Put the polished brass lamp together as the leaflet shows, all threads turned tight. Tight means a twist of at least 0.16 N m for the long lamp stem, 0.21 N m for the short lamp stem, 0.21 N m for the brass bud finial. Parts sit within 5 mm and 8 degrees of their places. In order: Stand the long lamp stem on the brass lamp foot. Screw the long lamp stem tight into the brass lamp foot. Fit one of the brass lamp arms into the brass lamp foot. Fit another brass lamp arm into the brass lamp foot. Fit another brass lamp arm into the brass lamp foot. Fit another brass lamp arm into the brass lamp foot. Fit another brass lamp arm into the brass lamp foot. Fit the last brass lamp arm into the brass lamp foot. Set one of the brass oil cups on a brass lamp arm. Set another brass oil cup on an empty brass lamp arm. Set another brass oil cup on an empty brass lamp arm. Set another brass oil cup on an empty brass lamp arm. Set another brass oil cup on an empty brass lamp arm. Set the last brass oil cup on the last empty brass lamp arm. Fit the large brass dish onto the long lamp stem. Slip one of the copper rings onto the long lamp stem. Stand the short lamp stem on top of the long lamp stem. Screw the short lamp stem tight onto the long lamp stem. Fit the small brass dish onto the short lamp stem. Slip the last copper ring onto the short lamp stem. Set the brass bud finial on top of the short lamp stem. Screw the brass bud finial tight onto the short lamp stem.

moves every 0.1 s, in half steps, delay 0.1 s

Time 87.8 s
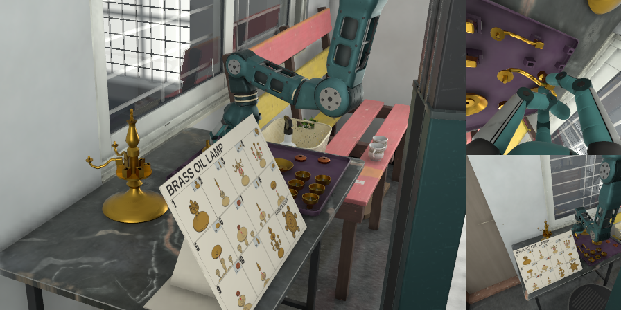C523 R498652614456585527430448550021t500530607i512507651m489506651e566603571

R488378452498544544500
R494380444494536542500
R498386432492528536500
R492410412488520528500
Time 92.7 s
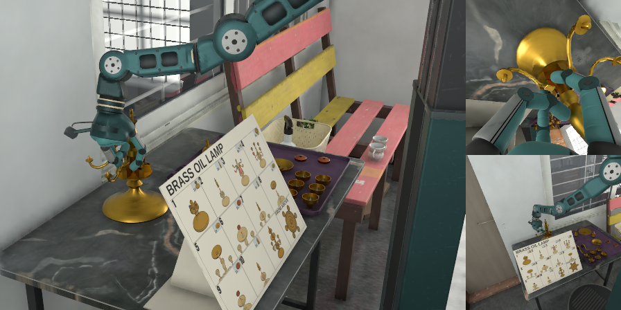C523 R442649568512595528537469588032t500529605i519511652m481511652e505571567

Ri499499500m502499500
Rt500500501i502501500
R500500500
Rt500500501
hold
R500490500e500490500
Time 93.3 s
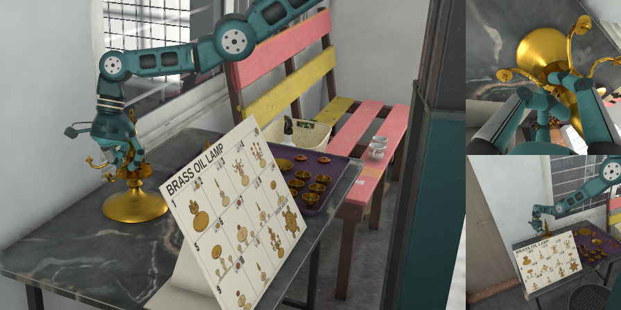C523 R442649568512595528537469588027t500530606i515509653m484509652e505571567

R500472500e500474500
R500458500e500462500
R502450500e502460500
R502450500e502460500
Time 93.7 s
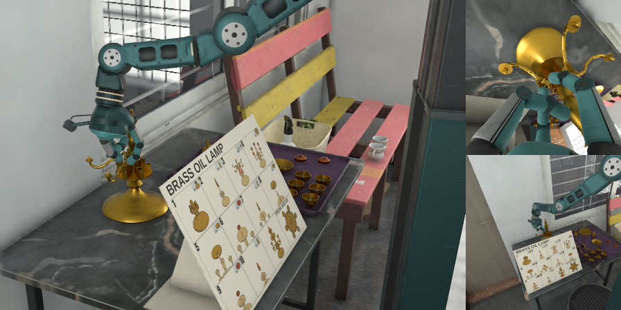C523 R442643568512595528537469588027t500530606i516509653m484509652e505566567

R500456500e500458500
R500470500e496454500
R500486500e496470500
hold
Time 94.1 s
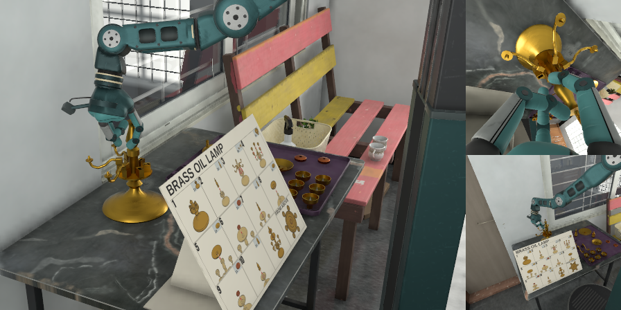C523 R442634568512595528537469588027t500530606i516509653m484509652e505557567

hold
hold
hold
R520496492498478496500
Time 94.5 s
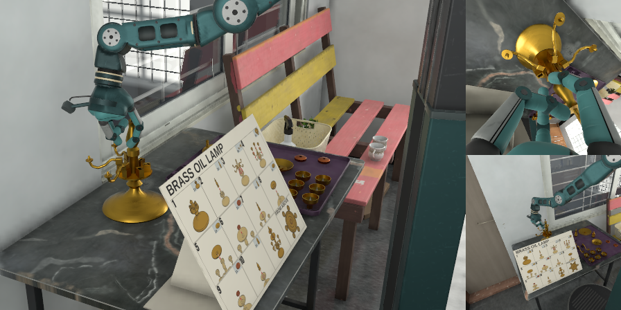C523 R442634568512595528537469588027t500530606i516509653m484509652e505556567

R544494484494452492500
R568498490494434494500
R584500504496422496500
R600510530498418500500
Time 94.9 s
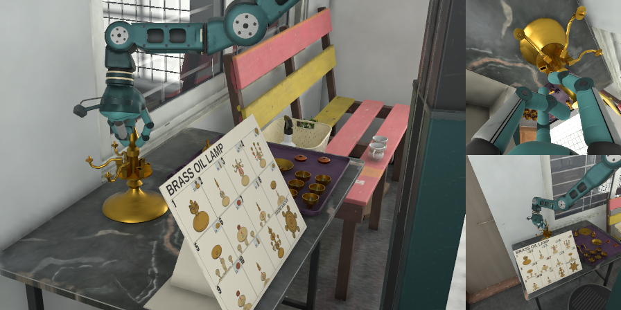C523 R449633566506596529508471595027t500530606i516509653m485509652e513564567

R610522556500420506500
R614536574502430510500
R608546584506440510500
R596554592506444508500
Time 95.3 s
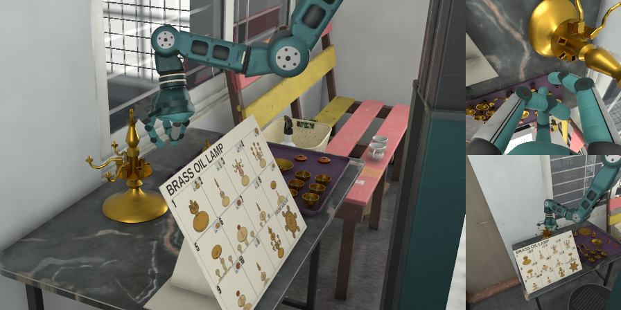C523 R471637576485595526456470585027t500529606i516509653m485509652e538581570

R584562596506444504500
R574572596508442500500
R566580592508440500500
R548576570506452500500
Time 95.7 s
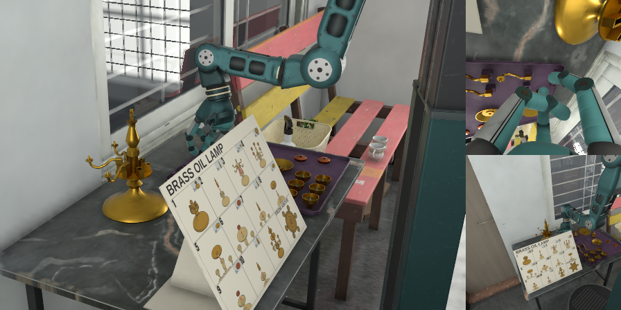C523 R489650595471593520427465558027t500530606i516509653m485509652e556586573

R530570542506468500500
R512546520504484500500
R504518506
hold
